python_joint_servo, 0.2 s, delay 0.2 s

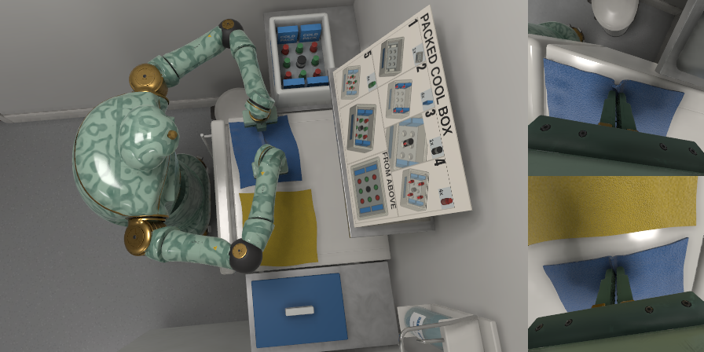R joints 129 17 -107 102 -99 91 -44, 503 -37 16, 1 0 -100, -99 -11 -1, 6. L joints 105 38 -78 117 -131 125 131, 479 140 16, 0 0 -100, 100 10 0, 4. Torso joints 155. Base. Camera 470 -306 1277, 1 21 -98, 100 -5 0
right.servo_j([2.260, 0.302, -1.873, 1.772, -1.729, 1.582, -0.772])
right.gripper.move(0.006)
left.servo_j([1.837, 0.662, -1.366, 2.034, -2.288, 2.175, 2.281])
left.gripper.move(0.004)
torso.move(0.155)
base.move(0.000, 0.000, 0.000)

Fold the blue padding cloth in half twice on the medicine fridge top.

right.servo_j([2.260, 0.301, -1.872, 1.765, -1.721, 1.588, -0.782])
right.gripper.move(0.003)
left.servo_j([1.838, 0.662, -1.366, 2.032, -2.285, 2.176, 2.279])
left.gripper.move(0.000)
